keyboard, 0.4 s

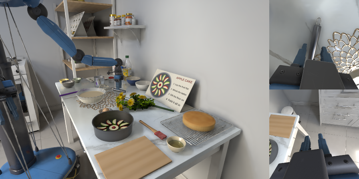R -394 251 437, 55 70 -46, -64 0 -77, 25. L -140 459 1335, -1 100 0, -26 0 -96, 43. Base. Camera 502, 0 34 94, 100 0 0

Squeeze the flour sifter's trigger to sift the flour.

L> r81
